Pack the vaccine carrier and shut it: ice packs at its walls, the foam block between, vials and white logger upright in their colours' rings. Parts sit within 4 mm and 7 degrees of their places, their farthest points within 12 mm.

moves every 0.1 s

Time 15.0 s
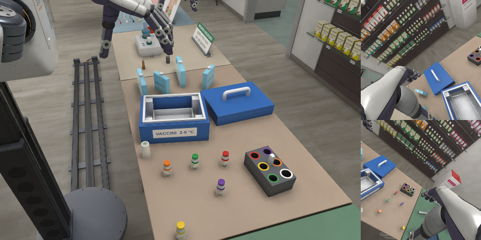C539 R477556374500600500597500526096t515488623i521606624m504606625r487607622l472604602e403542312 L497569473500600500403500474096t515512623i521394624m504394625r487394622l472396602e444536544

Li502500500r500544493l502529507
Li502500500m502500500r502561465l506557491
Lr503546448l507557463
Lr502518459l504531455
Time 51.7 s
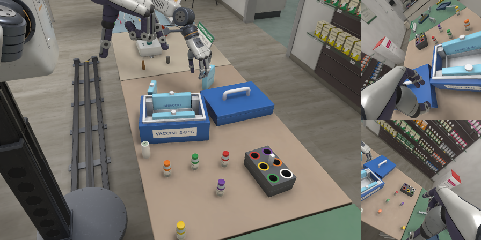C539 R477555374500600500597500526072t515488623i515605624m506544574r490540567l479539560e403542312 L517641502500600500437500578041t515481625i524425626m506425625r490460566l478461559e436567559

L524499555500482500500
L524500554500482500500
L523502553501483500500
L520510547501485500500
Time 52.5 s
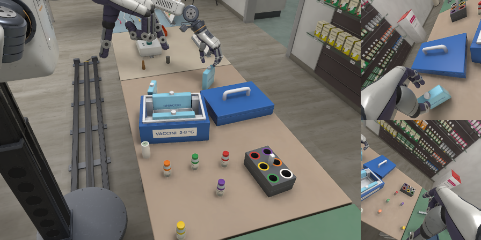C539 R477555375500600500597500526072t515488623i515605624m506544574r490540567l479539560e404543312 L532649536500600499413500549041t515481625i524425626m506425625r490460566l478461559e435575558

hold
hold
hold
L500507500t500497500i500503500m500503500e502501497
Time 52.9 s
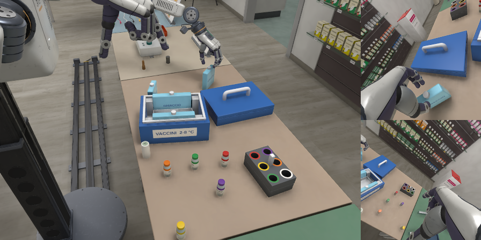C539 R477556374500600500597500526072t515488623i515605624m506544574r490540567l479539560e404543312 L532650536500600500413500549041t515481625i524425626m506425625r490460566l478461559e436575558

L501514500t500495500i500505500m500505500e502506494
L500518500t500495500i500506500m500505500e502510493
L500516500t500495500i500506500m500505500
L500510500t500495500i500506500m500505500
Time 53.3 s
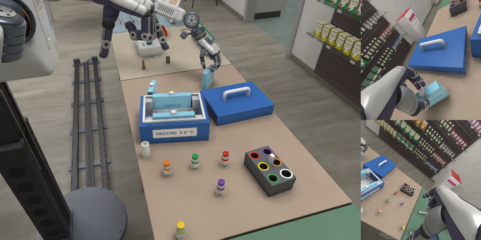C539 R477556374500600500597500526072t515488623i515605624m506544574r490540567l479539560e403542312 L532656536500600500413500549030t515475625i524431626m506431625r490460566l478461559e437578555

Lt500495500i500506500m500505500
Lt500495500i500506500m500505500
Lt500498500i500501500m500505500
Li500502499m500501499
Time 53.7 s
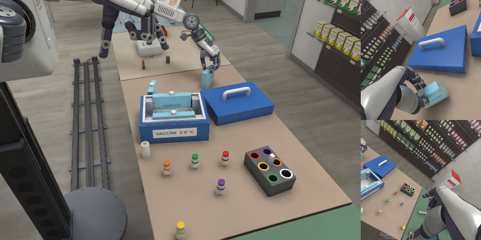C539 R477555374500600500597500526072t515488623i515605624m506544574r490540567l479539560e403542312 L532657536500600500413500549022t515473625i524436626m506436626r490460566l478461559e437579555

Lt501490497i499506498m500503498r500500499
Lt501481494i499510497m500507497r500500497l501500497
Lt502477492i498512496m499510496
L500499500r500500497
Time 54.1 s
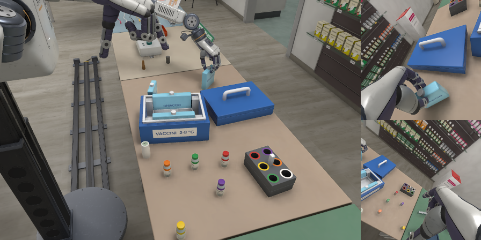C539 R477556374500600500597500526072t515488623i515605624m506544574r490540567l479539560e403542312 L532657536500600500413500549019t515470624i524437625m506436625r491460563l479461557e437579555

L500493499m499511496r500500497l501499498
L500484498l501499498
L498470489500498499500r500500497l500500498
L495457478500495500500m500510496l500500498e496460516
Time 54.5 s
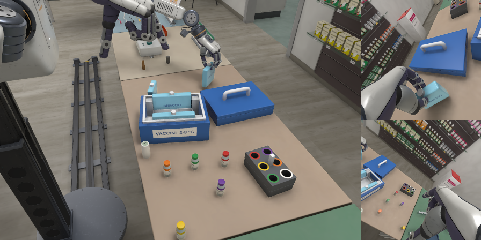C539 R477556374500600500597500526072t515488623i515605624m506544574r490540567l479539560e403542312 L532651534500600500412500548019t515470624i523437625m506436625r491460560l479460554e436574558

L491450463500491500500r499499497l500500498
L488449451500489500500
L486456442500487500500l500499498
L486464438499486501500
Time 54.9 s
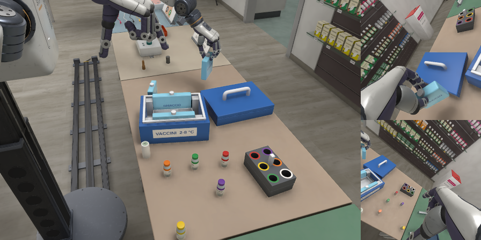C539 R477555375500600500597500526072t515488623i515605624m506544574r490540567l479539560e403542312 L527630516501600501406501535019t515470624i523437625m506436625r490459557l479460552e437552559

L486479438499485501500r500499499l500499499e515467475
L486491439499485501500e518479470
L486498439499486501500e520491467
L487499439499486500500r500499499e521498464
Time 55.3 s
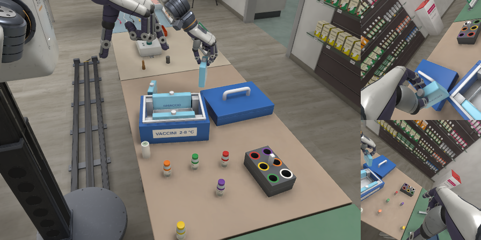C539 R477556374500600500597500526072t515488623i515605624m506544574r490540567l479539560e404543312 L521625490500600500401500515019t515470624i523437625m506436625r490458557l478459551e444542548

L487500441500486500500e520508465
L487501444500487500500e519513464
L489505456500490500500
L493508470500493500500
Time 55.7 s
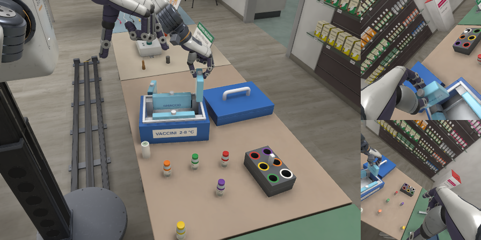C539 R477556374500600500597500526072t515488623i515605624m506544574r490540567l479539560e404542312 L516626467500600500400500497019t515470624i523437625m506436625r490458556l478459551e451545533

L497508486500496500500
hold
hold
hold
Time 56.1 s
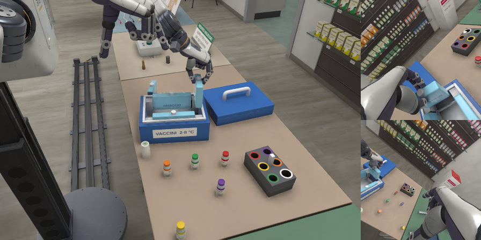C539 R477556374500600500597500526072t515488623i515605624m506544574r490540567l479539560e403542312 L515628463501600501400501493019t515470624i523437625m506436625r490458556l478459551e453547529

hold
L498503499499499500500
L496506499499498500500
L497511500
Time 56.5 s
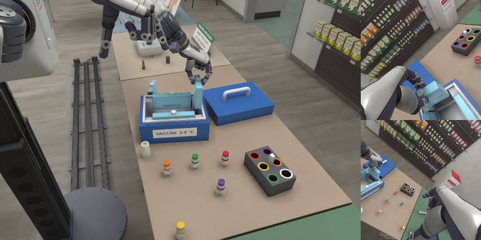C539 R477556374500600500597500526072t515488623i515605624m506544574r490540567l479539560e403542312 L514629463500600500400500492019t515470624i523437625m506436625r490458556l478459551e453548530

L499515501
L500523500
L501529500
L501533500e501530498
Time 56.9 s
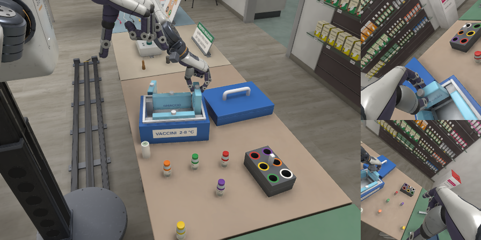C539 R477555374500600500597500526072t515488623i515605624m506544574r490540567l479539560e403542312 L514638463500600500400500492019t515470624i523437625m506436625r490458556l478459551e453555529

Re500500500 L501532500e500531499
L500529500e499525498
L500521500e500515496
L499515500
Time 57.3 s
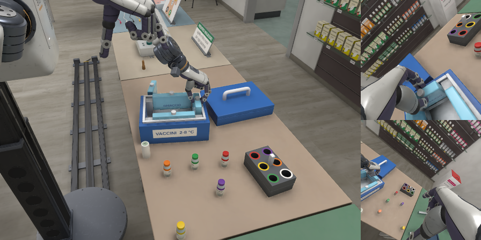C539 R477555375500600500597500526072t515488623i515605624m506544574r490540567l479539560e403542312 L514650463500600500400500492019t515470624i523437625m506436625r490458556l478459551e453565528

L500508500
L500503500
hold
hold
L500501500
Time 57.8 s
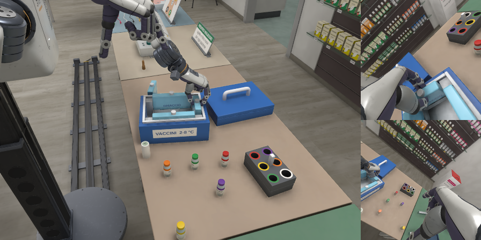C539 R477555374500600500597500526072t515488623i515605624m506544574r490540567l479539560e403543312 L514652463501600500400501492019t515470624i523437625m506436625r490458556l478459551e453566527

hold
hold
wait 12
Lt501489497i499506499m500505498
L500500500t500499500i500501500m500501500
